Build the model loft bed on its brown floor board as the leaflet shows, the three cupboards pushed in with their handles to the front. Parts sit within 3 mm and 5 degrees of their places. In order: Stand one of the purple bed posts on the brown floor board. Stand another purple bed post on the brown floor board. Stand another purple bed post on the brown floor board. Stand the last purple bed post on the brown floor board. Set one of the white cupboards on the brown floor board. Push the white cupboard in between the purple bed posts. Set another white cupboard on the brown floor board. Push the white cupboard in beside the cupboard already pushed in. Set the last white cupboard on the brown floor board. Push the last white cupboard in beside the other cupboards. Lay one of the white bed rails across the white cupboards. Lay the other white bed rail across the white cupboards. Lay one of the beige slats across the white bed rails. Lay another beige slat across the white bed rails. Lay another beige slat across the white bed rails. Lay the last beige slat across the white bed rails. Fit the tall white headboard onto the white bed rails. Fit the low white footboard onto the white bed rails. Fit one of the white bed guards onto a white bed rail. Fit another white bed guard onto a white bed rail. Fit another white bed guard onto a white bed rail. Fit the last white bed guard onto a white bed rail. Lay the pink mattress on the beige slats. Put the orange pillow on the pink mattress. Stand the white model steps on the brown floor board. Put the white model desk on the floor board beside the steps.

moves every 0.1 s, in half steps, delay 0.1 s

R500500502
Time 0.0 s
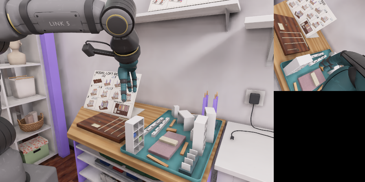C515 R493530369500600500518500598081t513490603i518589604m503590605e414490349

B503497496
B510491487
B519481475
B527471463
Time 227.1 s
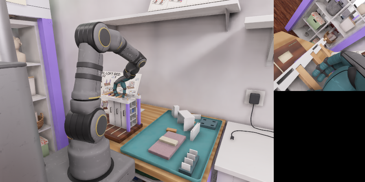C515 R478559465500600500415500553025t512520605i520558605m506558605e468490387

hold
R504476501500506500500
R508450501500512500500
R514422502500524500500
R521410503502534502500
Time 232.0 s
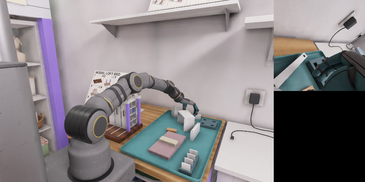C515 R578595480518598497597482482025t512521604i520558605m506558605e493535426

hold
R500514500
R498530500
R498536500
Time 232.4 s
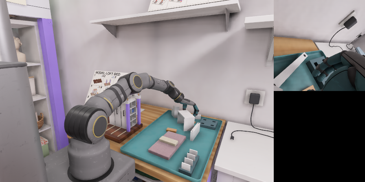C515 R578597480518598497597482482025t512521604i520558605m506558605e493536426

R500530498
R508516497
R515508495
R521506493
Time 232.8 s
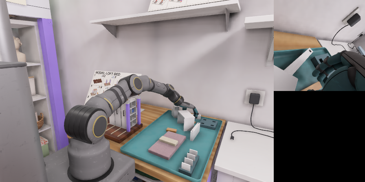C515 R579600479518598498597482482024t512521604i520558605m506558605e494539426

R525506492
R525506492
R525506494
R517504495
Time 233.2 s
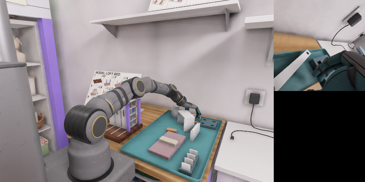C515 R583600478517598498597482482024t513521604i520558605m506558605e497541425

R512502496t500500501
R504494497
R502486498
R502472500
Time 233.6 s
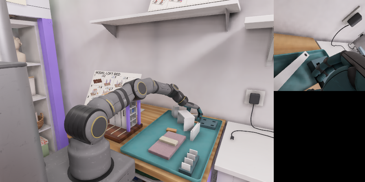C515 R584600478517598497597482482024t513521605i520558605m506558605e497542425

R502464500
R502470500t500500499
hold
hold
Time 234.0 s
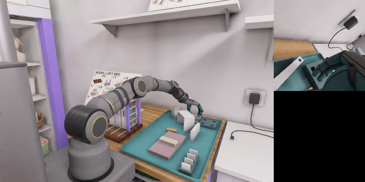C515 R584595478518598497597482482024t513521604i520558605m506558605e497540424

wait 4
R498498498
hold
hold
hold
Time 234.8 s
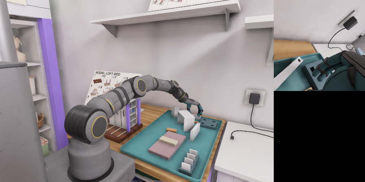C515 R584595478518598497597482482024t513521604i520558605m506558605e497539424

hold
R500498498500490502500
R500496498499478504500
R500494498499468506500
R498492498499462508500
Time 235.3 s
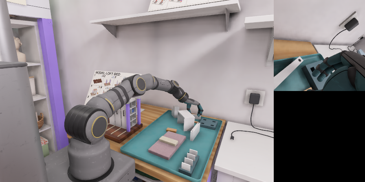C515 R584594478517599498598483487024t513521604i520558605m506558605e496537424

R498492498501458508500
R498492498501456508500
R498492498499454508500
R498492498499454508500
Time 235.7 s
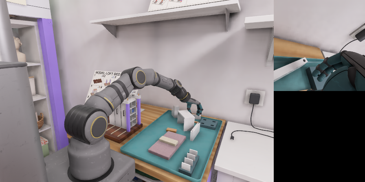C515 R583593478512599501598488514024t513521604i520558605m506558605e497526419

R498492498497454509500
R498492498497456509500
R498490498497456507500
R498490498497456507500
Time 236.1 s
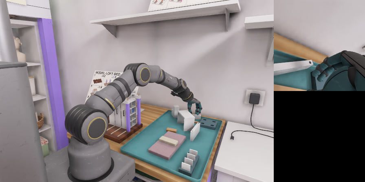C515 R582592478507600502592493540024t513521604i520558605m506558605e503523412

R498490498497456507500
R500492500497456507500
R500496500497456507500
R500504500497458507500
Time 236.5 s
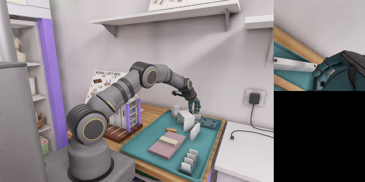C515 R582591478503600501578497562024t513521604i520558605m506558605e509524405

R498520498497468505500
R498536498498478502500
R500532500498488502500
R500520500
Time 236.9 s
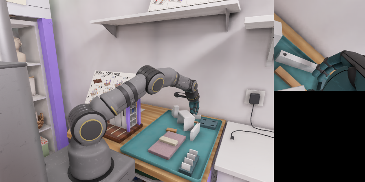C515 R581593478500600500567500575024t513521604i520558605m506558605e512527403

hold
hold
hold
R500514500
R500528500
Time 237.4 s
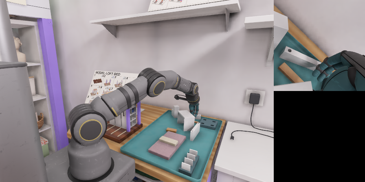C515 R581596478500600499565501576024t513521604i520558605m506558605e513529403

R500538500
R500538500
R500526500
hold
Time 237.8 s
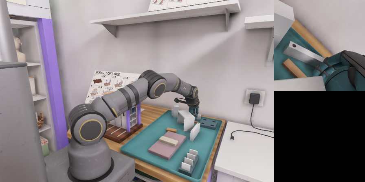C515 R581601478499600499565501576024t513521604i520558605m506558605e514531403

hold
Rt500502500i500497500m499497500
Rt500504500i500495500m499495500
Ri500494500
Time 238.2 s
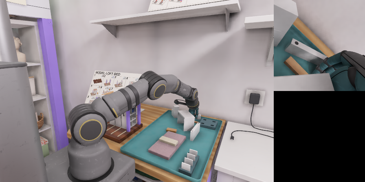C515 R581603478500600499565501576021t513523604i521556606m505556605e514532403

Rt500503500i499494500m500495500
Rt500503500i499494500m500495500
Rt500503500i500494500m500495500
R500502498t500503500i500493499m500495500
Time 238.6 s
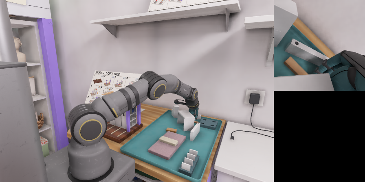C515 R581603478500600500565501576012t513525604i520550606m505550605e514532403

Rt500501500i500498499m500499500
R500502500500500500500t500504499i499498499m500499499
R500502500
Rt501506498i499497499m500498499
Rt501505499
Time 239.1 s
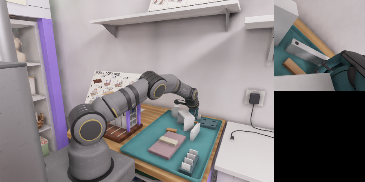C515 R581603478500600500565501576011t512525604i520548606m505549605e514532403

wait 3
R500500500
R500496500
R500494500
R500488500
R500482500
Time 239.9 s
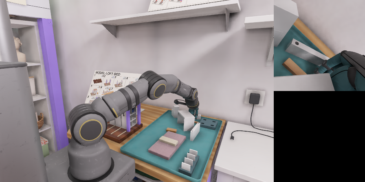C515 R581603478500600499565501576011t513525604i520548605m505549605e514532403

R500474500
R500472498
R500478498
hold
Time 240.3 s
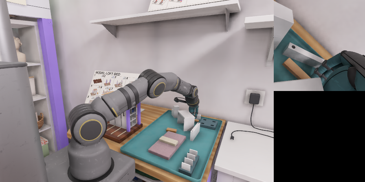C515 R581599478500600499565501576011t513525605i520548605m505549605e513529403

hold
hold
R498472498
R495442495
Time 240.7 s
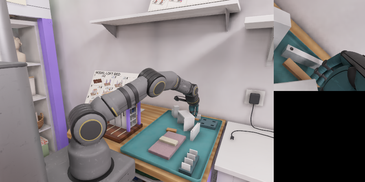C515 R581597478500600499565501576011t513525605i520548605m505549605e513529403

R491406491
R486384488
R484370486
R479364485500498500500
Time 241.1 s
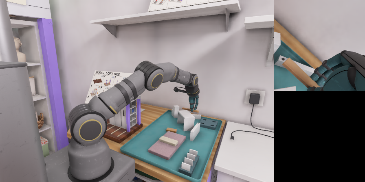C515 R579579476500600500565500576011t513525605i520548605m505549605e509520400

R469366487500492500500
R457372487500484500500
R439390486498472500500
R425412486498462500500
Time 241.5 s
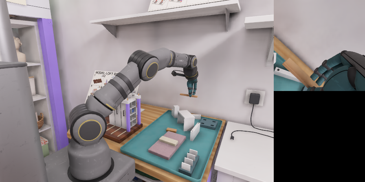C515 R574560474500600500561500580011t513525605i520548605m505549605e506513396

R417440487498454502500e478460453
R416462491500450502500
R416480493500450502500
R416492493500450502500
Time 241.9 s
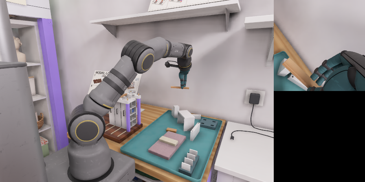C515 R560549472500600499538500593011t513525605i520548605m505549605e501505389

R416498493498450502500
R416500493498450502500
R416500493498450500500
R416502491500450500500
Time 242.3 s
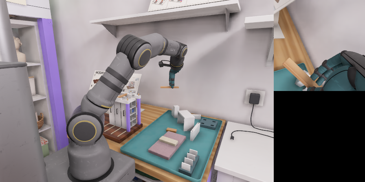C515 R546549471500600499510501600011t513525605i520548605m505549605e498501384

R413502490500450502500
R413500490500452502500
R413500488498452502500
R411500488498452500500
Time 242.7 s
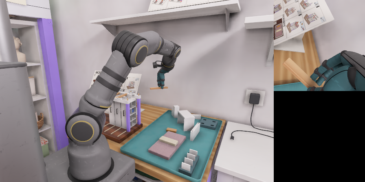C515 R529549469501600499477501597011t513525605i520548605m505549605e495498379

R409500486498450500500
R409500486500450500500e490492485
R406500485498450502500
R408500484498452502500
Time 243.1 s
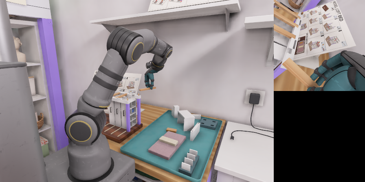C515 R513549466502600499450502587011t513525605i520548605m505549605e492496377

R406500485498452502500
R408500484500452500500
R415504485500454500500
R425510488500460500500
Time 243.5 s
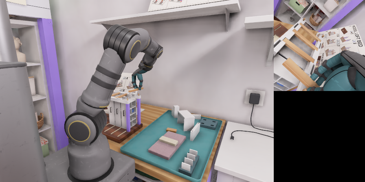C515 R497549464502600499428502569011t513525605i520548605m505549605e490495376

R450526492498472502500
R475540496
R494536499
hold
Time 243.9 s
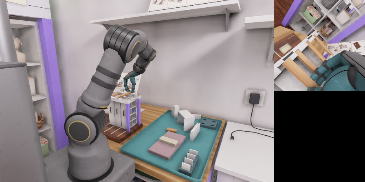C515 R491554463501600499420502560011t513525605i520548605m505549605e491496376

hold
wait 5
R502498502
hold
hold
